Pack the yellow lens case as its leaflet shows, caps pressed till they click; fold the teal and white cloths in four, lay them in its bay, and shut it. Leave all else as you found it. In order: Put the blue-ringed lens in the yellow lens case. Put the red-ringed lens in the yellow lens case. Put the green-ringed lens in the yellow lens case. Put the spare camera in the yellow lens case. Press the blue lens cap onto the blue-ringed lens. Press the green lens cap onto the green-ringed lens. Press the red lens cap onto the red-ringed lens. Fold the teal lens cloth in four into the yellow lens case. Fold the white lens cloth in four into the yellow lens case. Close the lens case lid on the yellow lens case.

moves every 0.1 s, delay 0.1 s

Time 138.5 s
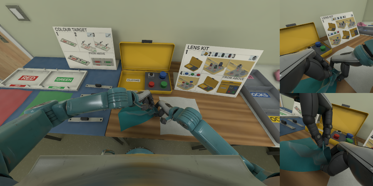C555 R521629305458591497496501600003t516535623i521551624m505556624e594602232 L514609306548586480468496405000t514463624i521451625m505451624e412582283 E500555

Rt500502500i499498500m500498500
Rt500503500i499497500
Rm500498499
Rt500504499i500496499m500498500
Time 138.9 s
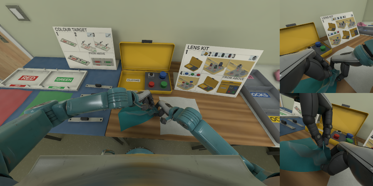C555 R521629305458591497496501600002t516535624i520550625m505554624e594602232 L514609306548586480468496405000t514463624i521451625m505451624e412582283 E500555

Rt500505499i500496499m500497500
hold
Rt500506498i500495498
Rm500498499
Rt500507498
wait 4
R500496501500499500500 L499497501500501499500
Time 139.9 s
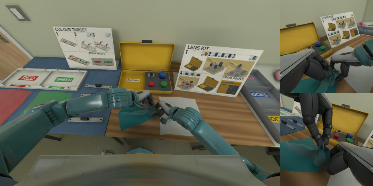C555 R521629305458591497496501600000t516535624i521549625m504552625e594602232 L514609306548586480468496405000t514463624i521451625m505451624e412582283 E500555

R500491502499498500500 L498492501499501498500
R499483504497496499500 L497485503499502496500e491490504
R498475505495493499500 L495479504498504494500
R498465507494491498500 L493471507496506492500
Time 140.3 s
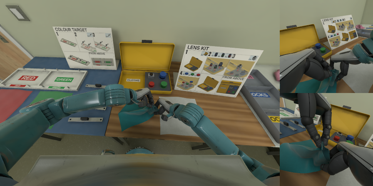C555 R521622306459591491490505599000t516535624i521549625m504552625e594601239 L513603307551582477464496407000t514463624i521451625m505451624e408579284 E500555

R497458509493490496500 L490465510495507490500
R496454512493490494500 L487463513493509489500
R495452515495491493500 L484462516491510488500
R494452517498494491500 L481463519493508486500
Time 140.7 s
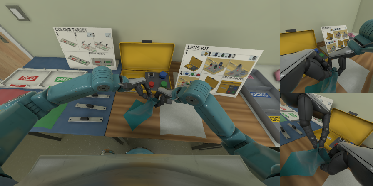C555 R519604311468592478477515596000t516535624i521549625m504552625e590596262 L508588311560571462452493412000t514463624i521451625m505451624e400570285 E500555

R492452519501496488500e486463564 L478466521495505485500
R490452521504499487500e492448564 L476471522495503485500t502494499
R489451524507501487500e492439558 L476476524495503487500t502495499
R486452526509502487500e487435550 L476481527495503489500
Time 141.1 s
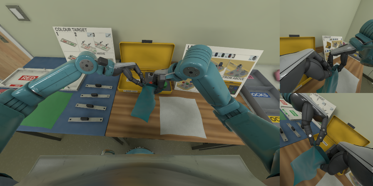C555 R516584319486597483477514596000t516535624i521549625m504552625e585577288 L499574321570555454446498416000t514463625i521451625m505451624e394566282 E500555

R483456529509503488500e484434541 L475485530496503490500
R478468533507503491500e484439530 L474489533497502493500
R475480536505502494500e483449521 L474491536
R475489538505501496500e478466514 L475494538
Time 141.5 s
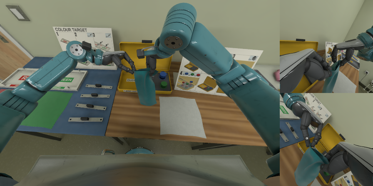C555 R508570334501600493483507598000t515535624i521549625m504552625e578551302 L488569335574545450444500417000t514463625i521451625m505451624e396566284 E500555

R474494539504501498500e472480510 L475497538
R473496538504501498500e471479508 L475498538
R474497536504501498500e472479506 L476499536t502494498
R479497530504500498500 L479499530t502493498i499506498m500501500
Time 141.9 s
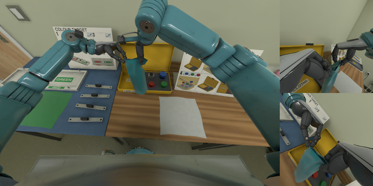C555 R497568350505600497485504599000t515535624i521549625m504552625e566541306 L477567351574545450444500417000t514463624i521451625m505451624e401562290 E500555

R483498524503500499500 L484499523
R488499516 L490499516t502492498i499507498
R493500509502500500500 L494500510
R497500504 L497500504t502495498i500505498m500499500
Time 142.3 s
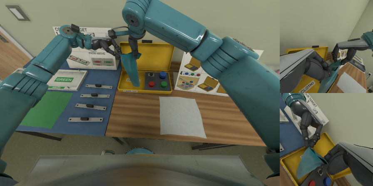C555 R492567357507600500485501599000t515535624i521549625m504552625e558539306 L472567358574545450444500417000t514463625i521452625m505452624e406559294 E500555

R499500502 Lt502494499
R500500500500500500500
R500500500
hold
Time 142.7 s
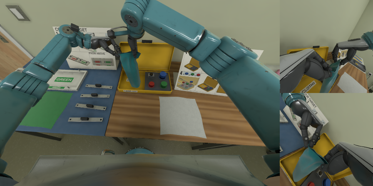C555 R492567358507600500485501599000t515535624i521549625m504552625e558538306 L472567358574545450444500417000t513464625i521453624m505451624e406559294 E500555

hold
Lm500501500
hold
hold
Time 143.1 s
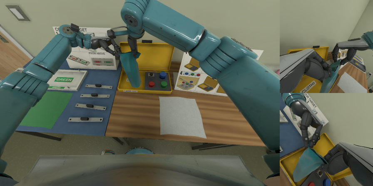C555 R492567358507600500485501599000t515535624i521549625m504552625e558538306 L472567358574545450444500417000t513464625i521453624m505451624e406559294 E500555

hold
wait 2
R500500499500502500500 L500500501
R499500499500504500500 L499500502
R499501499500508500500 L499500503
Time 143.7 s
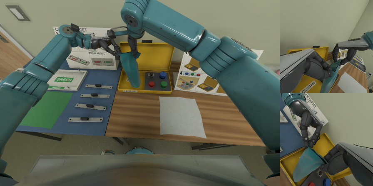C555 R492567357507600500487501599000t515535624i521549625m504552625e557538306 L472567359574545450444500417000t513464625i521453624m505452624e406558295 E500555

R499502499500511500500 L499500503
R499502499500515500500 L499500503
R499503499500517500500 L499500504
R498503498500517500500e485492499 L499500505
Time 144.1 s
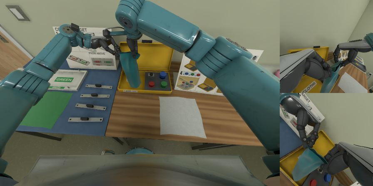C555 R492568357507600499505501600000t515535624i521549625m504552625e552538306 L471567360574545450444500417000t513464625i521453624m505452624e408558296 E500555

R498503498500517499500e487487498 L499500505
R499502499501516499500e487486498 L499500504
R499502499500514500500e488489498 L499500504
R499501499500510500500 L499500503
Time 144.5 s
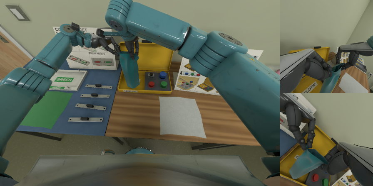C555 R491569356507600498529500596000t515535624i521549625m504552625e547533305 L471567362574545450444500417000t513464625i521453624m505452624e410556297 E500555

R499501499500506500500e495493499
hold
hold
hold
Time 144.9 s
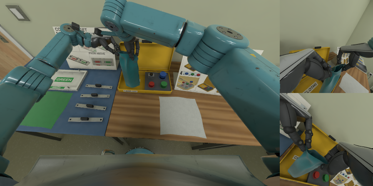C555 R491569356507600497537500593000t515535624i521549625m504552625e545531305 L471567362574545450444500417000t513464625i521453624m505452624e410556297 E500555

hold
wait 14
R500503501 L500504501
R500508501e501500500 L500509502501499501500
R500516503501500501500e502504501 L501517504502498503500
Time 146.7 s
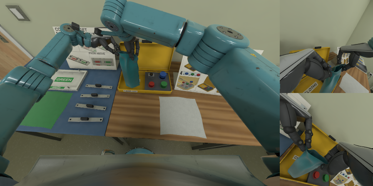C555 R491570356507600497536500593000t515535624i521549625m504552625e545532305 L471568363574545450444500417000t513464625i521453624m505452624e410556297 E500555

R501522507501499502500 L501523506503496504500
R502526515501494501500 L501525511504492504500
R502525522503488500500 L500524516505488504500
R502523525504486500500 L500522519505486504500
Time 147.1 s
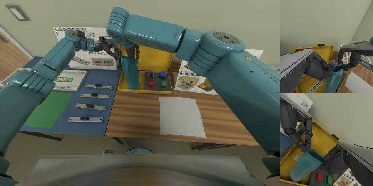C555 R491580361505600499531500595000t515535624i521549625m504552625e547537305 L471578367575552459451501413000t513464625i521453624m505452624e410561295 E500555

R502522526504487500500 L500522520505486504500
R502521527506489500500 L500522521506486504500t502493498
R502522527507490501500 L501522522506487504500t502492497
R503521526507491502500 L501522521506488503500t503491497i499504498
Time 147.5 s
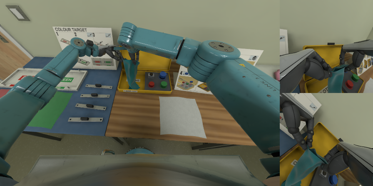C555 R492589372505600507513493599000t515535624i521549625m504552625e549542305 L471588376578559479470506405000t513464625i521453624m505452624e410565294 E500555

R503521526506491502500 L502522521506488503500t503490497m500501500
R502520524506492502500 L502521520506488503500t503491498
R501518522506493502500 L501519517505489503500i500503499
R501513516504494501500 L501514513504492503500
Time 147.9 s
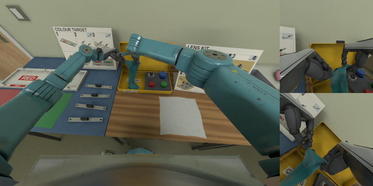C555 R493598383502599515502485599000t515535624i521549625m504552625e548548304 L472597386577563497486513402000t513465625i521454624m505452624e414568294 E500555

R501508510503496501500 L501509508503495502500
R500504505 L500504504t502493498i499503499m500499500
hold
hold
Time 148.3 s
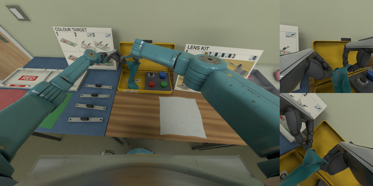C555 R493601387500598519497481598000t515535624i521549625m504552625e547549304 L472600389576565504491516402000t513464625i521453625m505452624e416569294 E500555

hold
hold
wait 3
R500497499e501495501 L500497499500499499500e495496500
R500492499 L500493499499498499500e492496499
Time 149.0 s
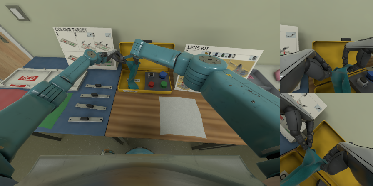C555 R493601387500598519497481598000t515535624i521549625m504552625e548549304 L472600389576565504492516402000t513464625i521452625m504451624e415569294 E500555

R500485498500501499500 L499485498499497498500e489496498
R500481497 L500480496498497496500e485495497
R499475498500501498500 L499474495498496495500
R499472497500501498500 L499472495498496495500
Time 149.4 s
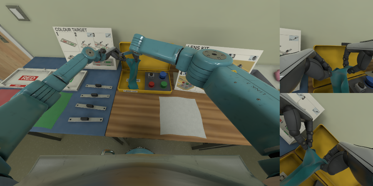C555 R493593386502598519498481598000t515535624i521549625m504552625e549544305 L472592388579561507498514401000t513464625i521452625m505451624e409566292 E500555

R499470497500502498500 L499470495498496495500
R500471497499502498500 L500470496497496495500
R499471497498503498500 L499470496497497494500
R499470497497503498500 L499471496497499494500
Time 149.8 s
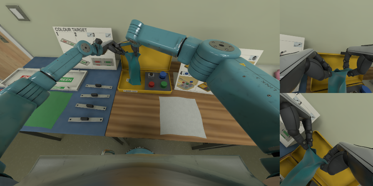C555 R493580385505598518501482598000t515535624i521549625m504552625e547538305 L472579386583555509504510401000t513464625i521452625m505451624e403562291 E500555

R499473497497503498500 L499473497498499495500
R499477498498503499500 L500477498498499496500
R500484499498502499500 L500483498499499497500
R500490499e496490499 L500489499499500498500
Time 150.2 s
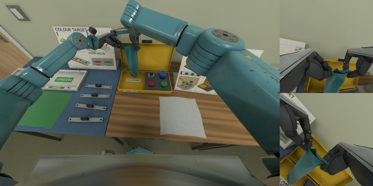C555 R493570384507599514505486599000t515535624i521549625m504552625e544532305 L472569385586550509506507400000t513464625i521452625m505451624e401559291 E500555

R500495499
L500499500
hold
hold
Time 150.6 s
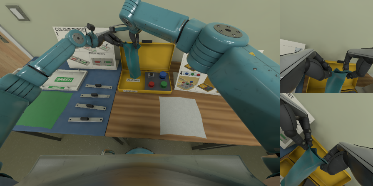C555 R493569383508599513504486599000t515535624i521549625m504552625e544530304 L472567385586550508506507400000t513464625i521452625m505451624e401558291 E500555

hold
L500500500
hold
hold
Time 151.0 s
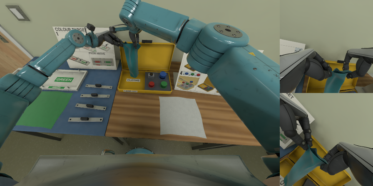C555 R493569383508599513504486599000t515535624i521549625m504552625e544530304 L471567385586550508506507400000t513464625i521452625m505451624e401558291 E500555

hold
hold
hold
hold
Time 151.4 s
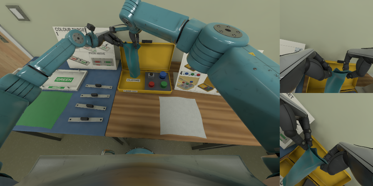C555 R493569383508599513504486599000t515535624i521549625m504552625e544530304 L471567385586550508506507400000t513464625i521452625m505451624e401558291 E500555

hold
hold
hold
hold
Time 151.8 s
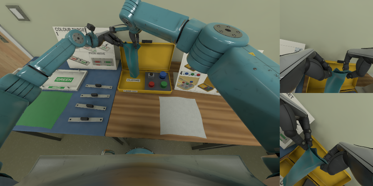C555 R493569383508599513504486599000t515535624i521549625m504552625e544530304 L472567385586550508506507400000t513464625i521452625m505451624e401558291 E500555

hold
R500500500501502500500 L500500502
R500501500502504500500 L500501504501501499500
R499502501503506500500 L500502507501503499500
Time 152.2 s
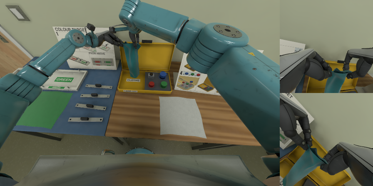C555 R493569383508599515507485599000t515535624i521549625m504552625e543531304 L472567385587549508505507400000t513464625i521452625m505451624e402559292 E500555

R499504501504507499500 L500505509501504499500
R499505501505509499500 L501504512502504499500
R499505501505510499500 L501505512502505499500
R499505501505510499500 L501504512501505499500
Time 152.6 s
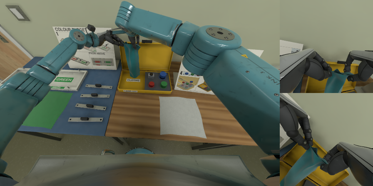C555 R493571384511597520519478596000t515535624i521549625m504552625e539532303 L472569390588548503499509400000t513464625i521452625m505451624e409560295 E500555

R498504501505508499500 L502504510501504498500
R499503500504506499500 L502503507501503499500
R499502500502504499500 L501502505501502499500
R499501500501502499500
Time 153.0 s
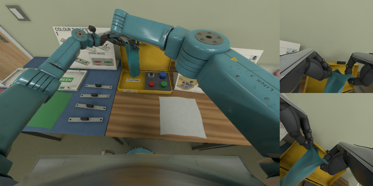C555 R492572384514596524528473592000t515535624i521549625m504552625e535533302 L472570393589546499494511401000t513464625i521452625m504451624e416558299 E500555

hold
hold
hold
hold
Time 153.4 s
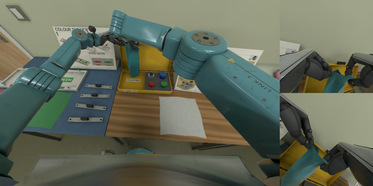C555 R492572384515596524528472592000t515535624i521549625m504552625e534533302 L473570393589546499494511401000t513464625i521452625m504451624e416558299 E500555

hold
hold
hold
hold
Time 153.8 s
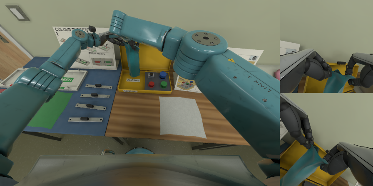C555 R492572384515596524528472592000t515535624i521549625m504552625e534533302 L473570393589546499494511401000t513464625i521452625m505451624e416558299 E500555

hold
hold
hold
hold
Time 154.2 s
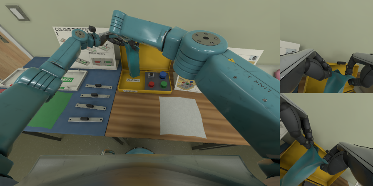C555 R492572384515596524528472592000t515535624i521549625m504552625e534533302 L473570393589546499494511401000t513464625i521452625m505451624e416558299 E500555

hold
hold
R501504502499498500500 L500504499500498501500
R502509503498495501500 L500509498500497502500
R502516503497492501500 L500516495500496503500
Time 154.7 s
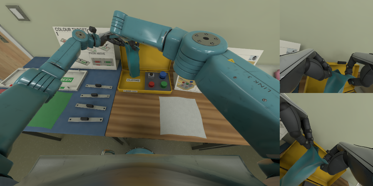C555 R493574385514596523525474593000t515535624i521549625m504552625e535534302 L472572393588547501496510401000t513464625i521452625m504451624e415560298 E500555

R502521501496490502500 L500520491500496504500e483510489
R502522496494491502500 L499522487499499505500e484507490
R501520491493494503500 L499520484498504505500
R499518487493495503500 L499518482498507505500
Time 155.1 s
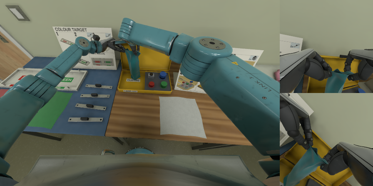C555 R493583383509598517514482597000t515535624i521549625m504552625e542538304 L472581388585553502496509400000t513464625i521452625m505451624e409563294 E500555

R499517484492496502500 L499517481497508505500
R500516482492496502500 L499516481497508505500
R499515482493496503500 L499515480497508505500
R500514482494497502500e514505501 L500514480497508505500
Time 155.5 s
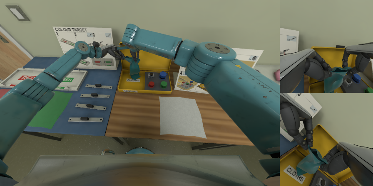C555 R492590376504600507509493599000t515535624i521549625m504552625e548542305 L472588379580559490484505401000t513463625i521452625m504451624e406565292 E500555

R500514481493497502500e512503501 L499515480497507505500
R499514481493496502500 L499515480497507504500
R499515481493496502500 L499515480496508504500
R499514481493496501500 L499514480496508505500
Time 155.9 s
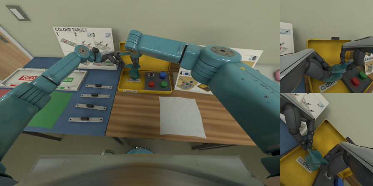C555 R492596367501600498503502600000t515535624i521549625m504552625e553544305 L471595370575563479474499403000t513463625i521452625m504451624e403567289 E500555

R500513482493496501500 L500513481497507505500
R499510486495497501500 L500510485498505504500
R500507491496499501500 L500507490498503502500
R500504495 L500504495499502501500
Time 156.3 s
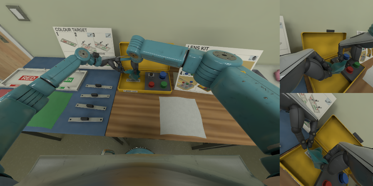C555 R492601361500600490499510600000t515535624i521549625m504552625e556547305 L471600363569566471467494406000t513463625i521452625m504451624e401567288 E500555

R500501499
hold
hold
R500500500
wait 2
R499502497501499500500 L499502497500499500500
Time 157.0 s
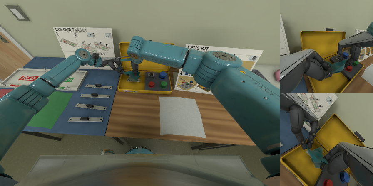C555 R492601361500599489499511599000t515535624i521549625m504552625e556547305 L471600363569566470466493406000t513463625i521452625m504451624e402567288 E500555

R499504493502498500500 L498504493501497500500
R498506488504497500500 L497507486503495500500
R498509484505497501500 L497510480504494500500e475503479
R497511481506496501500 L497511478505493500500e475502477
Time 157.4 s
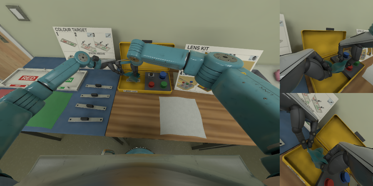C555 R491603357500600494496506600000t515535624i521549625m504552625e560549305 L470602359570567476471496404000t513463625i521452625m504451624e395569282 E500555

R497511480507496500500 L497512478505492500500
R497511481507496500500 L497513477504492500500
R497513481506496501500e508507498 L496513477504493500500
R497513482506497501500 L497514478505494501500
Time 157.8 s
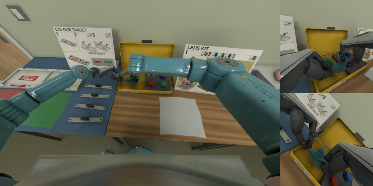C555 R490608350500600504490496599000t515535624i521549625m504552625e564553304 L469608350572569489482502402000t513463625i521452625m504451624e386570272 E500555

R497513482506498502500 L498514479505495502500
R498514482505498502500 L498515480504495502500
R498514483505498502500 L498515481504495502500
R498515484506499502500 L498516481505495502500
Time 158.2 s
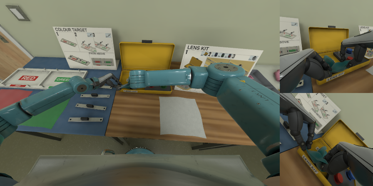C555 R489613342497599512487487598000t515535624i521549625m504552625e566558302 L467614341570571499490509401000t513463625i521452625m504451624e382574263 E500555

R498514485505499502500 L498515482505496502500
R498511488504499502500 L499512487503497501500
R499507493 L499507492502497501500
R500504497 L499504496
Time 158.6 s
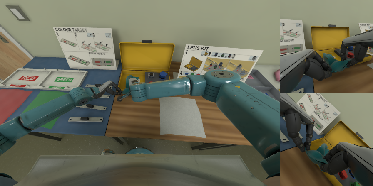C555 R488618337493598519486480597000t515535624i521549625m504552625e567563301 L467619335569572507495514401000t513463625i521452625m504451624e383580255 E500555

hold
hold
R500500500501500500500
hold
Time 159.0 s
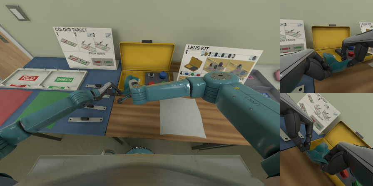C555 R488619336493598519486480597000t515535624i521549625m504552625e567563300 L466620334568573509496515401000t513463625i521452625m504451624e383580254 E500555

hold
R500497504498500499500e499493503 L501497504499502501500
R500494508495500499500 L501494509497505502500
R500490515492500498500 L501490517495509504500
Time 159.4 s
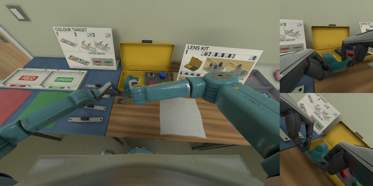C555 R488618337494598518486481597000t515535624i521549625m504552625e566561301 L467619336568573506494514401000t513463625i521452625m504451624e382577258 E500555

R500488520489501497500 L500486524493512505500
R499488523488500498500 L500485529492512506500t503493498
R500490525489500499500 L501488530492511507500t503492498i500505498m500501500e516479538
R501494527490499501500 L502493530493510507500e522488534
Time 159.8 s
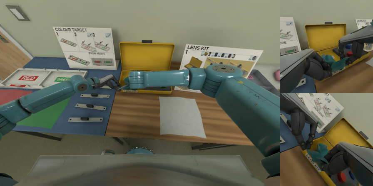C555 R488614345497600503486497599000t515535624i521549625m504552625e563555303 L467614345561578488478503403000t513463625i521452625m504451624e386566275 E500555

R501499527491498502500 L502497530495508507500t503491498i499506498e526493531
R502503527 L503503529498505507500t503490497i499507497m500501499
R502507526498499501500 L503507528500503507500
R502511524499499502500 L502511526501502506500
